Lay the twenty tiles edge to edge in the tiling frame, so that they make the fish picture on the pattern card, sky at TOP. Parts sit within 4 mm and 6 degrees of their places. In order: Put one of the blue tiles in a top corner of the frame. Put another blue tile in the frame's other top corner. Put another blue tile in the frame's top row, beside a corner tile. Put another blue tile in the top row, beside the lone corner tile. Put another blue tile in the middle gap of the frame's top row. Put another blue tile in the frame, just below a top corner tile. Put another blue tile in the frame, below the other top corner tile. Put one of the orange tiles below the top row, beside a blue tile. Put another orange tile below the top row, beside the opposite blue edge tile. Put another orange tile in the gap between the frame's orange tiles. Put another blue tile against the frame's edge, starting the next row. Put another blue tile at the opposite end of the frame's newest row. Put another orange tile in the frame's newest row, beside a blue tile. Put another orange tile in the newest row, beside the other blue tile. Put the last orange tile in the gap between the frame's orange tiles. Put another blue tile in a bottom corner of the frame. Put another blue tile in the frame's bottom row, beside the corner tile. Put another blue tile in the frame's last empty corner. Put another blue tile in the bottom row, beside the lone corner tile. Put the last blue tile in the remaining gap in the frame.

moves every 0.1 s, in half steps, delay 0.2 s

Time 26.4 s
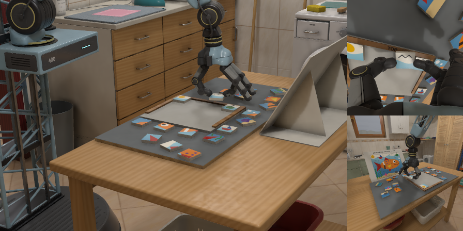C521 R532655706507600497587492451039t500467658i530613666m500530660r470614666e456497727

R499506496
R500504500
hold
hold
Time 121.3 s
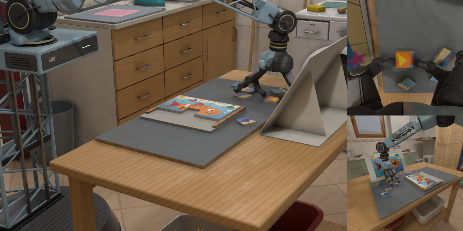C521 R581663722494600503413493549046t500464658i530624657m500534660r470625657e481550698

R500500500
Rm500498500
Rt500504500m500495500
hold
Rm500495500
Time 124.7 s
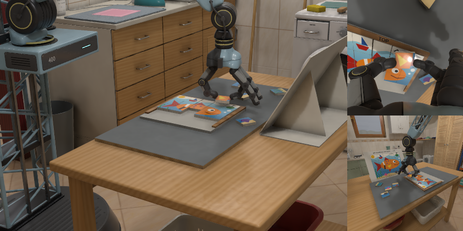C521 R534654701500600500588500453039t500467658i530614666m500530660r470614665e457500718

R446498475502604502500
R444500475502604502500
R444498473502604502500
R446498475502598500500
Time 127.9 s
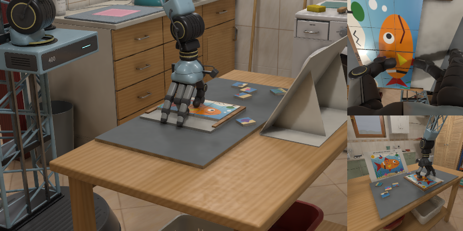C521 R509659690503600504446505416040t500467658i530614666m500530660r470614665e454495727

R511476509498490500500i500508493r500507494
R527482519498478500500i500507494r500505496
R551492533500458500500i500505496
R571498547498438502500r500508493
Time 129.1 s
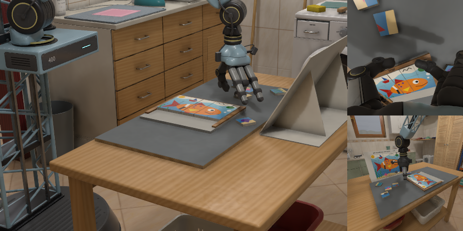C521 R550654719499600500562501421046t500464658i530624657m500534660r470625657e468509733

R607502572499408496500
R605504573499410496500
R596510566501420496500
R580518556501432496500
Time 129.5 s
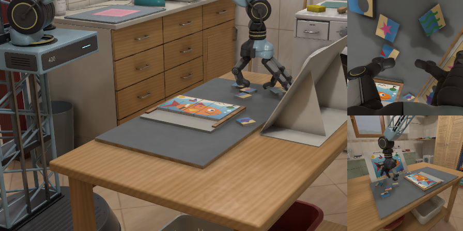C521 R576654736501600499599499487047t500464658i530624657m500534660r470625657e478523733

R558526539501452496500
R535528523501470496500
R515520510500486498500
R505510503500496498500
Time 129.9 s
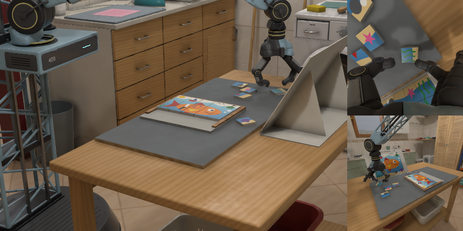C521 R590659745503600501597497526047t500464658i530624657m500534660r470625657e485538734

hold
hold
hold
R498500500
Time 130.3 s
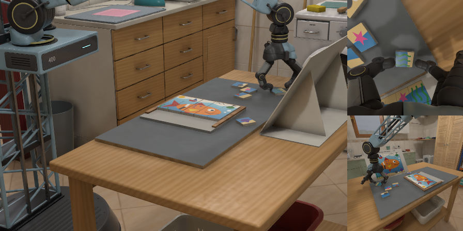C521 R591660746503600501596497528047t500464658i530624657m500534660r470625657e486539735

hold
hold
R500510500
R500518500500502500500
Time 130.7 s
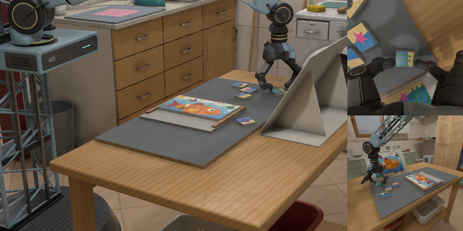C521 R590660746503600501596496528047t500464658i530624657m500534660r470625657e486538735

R500514500
hold
hold
R500500498
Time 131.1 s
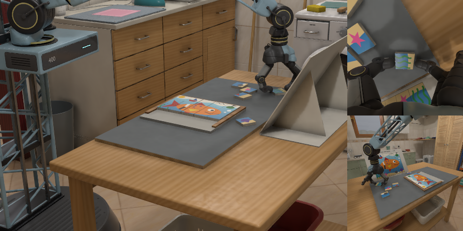C521 R590663746503600501596497527047t500464658i530624657m500534660r470625657e486540735

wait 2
Rt500502500m500496499
Rt500504500m500495499
Rm500495500
Rt500504500m500496500
Rt500501500m500499500
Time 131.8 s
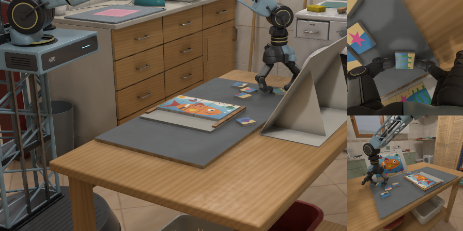C521 R590663746503600501596497527040t500467658i530624657m500530660r470625657e486540735

Rt500502499i500496503m500498499r500497503
R500498500i500494505r500495504
R500492500i500493506r500495504
R500482500i500495504m500497499r500496503
R500474500t500502500i500495504r500495504
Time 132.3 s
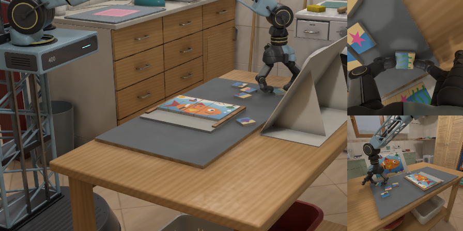C521 R590662746503600501596497527040t500467658i530619661m500530660r470620661e486539735

R494470497500504500500
R483468490500512500500r500495503
R461472481500524502500
R437484468500540502500
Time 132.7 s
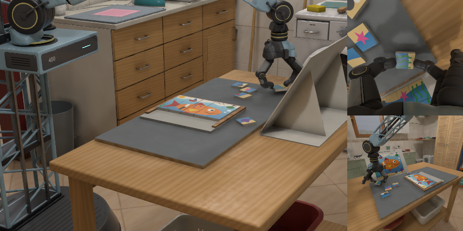C521 R589656745504600500597496523039t500467658i530615665m500530660r470615665e484534734

R413496457500554502500
R398498449500564502500
R392496446501570504500
R388496445501572504500
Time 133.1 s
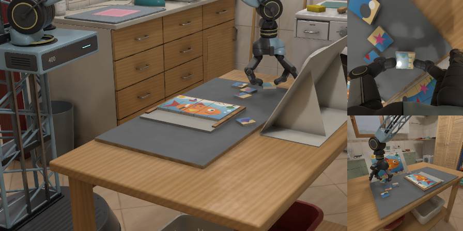C521 R575655738503600500600497492039t500467658i530614665m500530660r470613665e475519733

R388498445501570504500
R388498445501570504500
R390498444503570504500
R390498446503570504500
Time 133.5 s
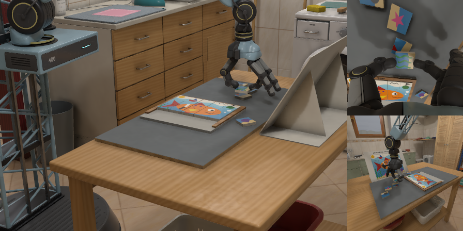C521 R547654725501600500577499436039t500467658i530614665m500530660r470613665e465504734

R390498444503570504500
R390500444501570504500
R390500444501570504500
R390498446502570502500
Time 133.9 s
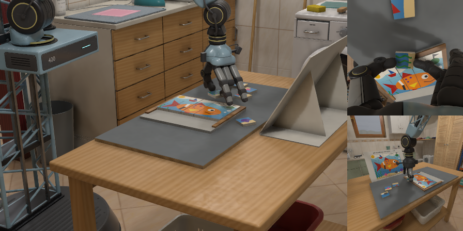C521 R524654713500600502534501406039t500467658i530614665m500530660r470613665e455495733

R388498445502570502500
R388498445502570502500
R396500450502566502500
R407500454502560500500
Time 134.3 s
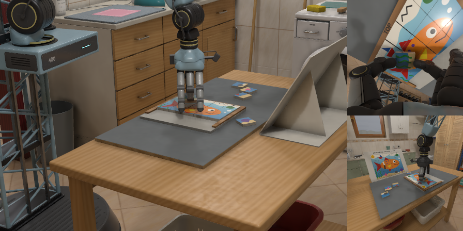C521 R502654703501600503488503401039t500467658i530614665m500530660r470613665e446487729

R426502464500546500500
R450508476500530502500
R474510487500516502500
R491510495
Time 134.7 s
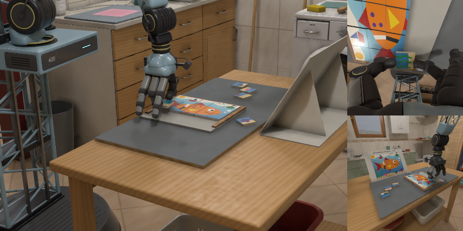C521 R484655694503600504449505414039t500467658i530614665m500530660r470613665e440484725

hold
hold
R500500500
hold
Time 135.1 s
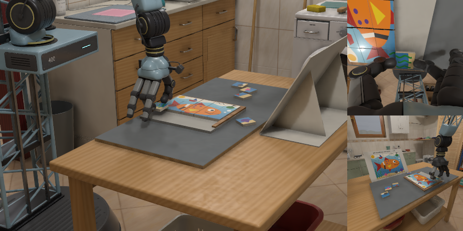C521 R482657693503600504445505416039t500467658i530614665m500530660r470613665e441485724

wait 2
R500508500
R500516500502500500500
R500516500
R500512502
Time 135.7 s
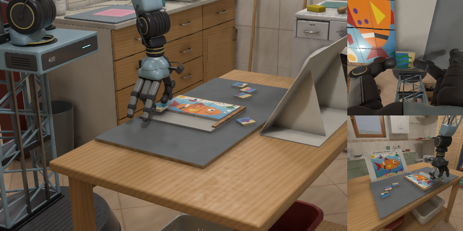C521 R482658693502600504446505416039t500467658i530614665m500530660r470613665e442486723

R499506506
R499504506
hold
hold
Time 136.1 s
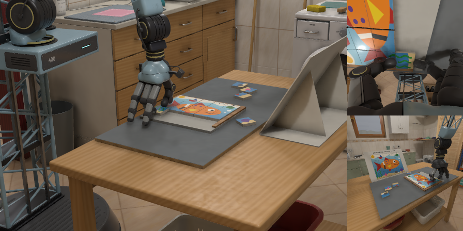C521 R482660693503600505446505416039t500467658i530614665m500530660r470613665e443487722

hold
Rt500501500m500499500
R500496500t500500499m500499500
R500494500t500499500m500501500
R498490500
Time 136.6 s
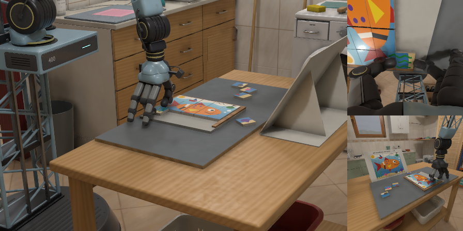C521 R482660694503600505446505416039t500467658i530614665m500530660r470613665e443487722

R498482500t500497500i500503498m500503500r500503498
R502476502t500497500i500506495m500504500r500507495e483486506
R511478509500494500500t500497500i500508494r500508495
R526482517500488500500i500507494r500507495
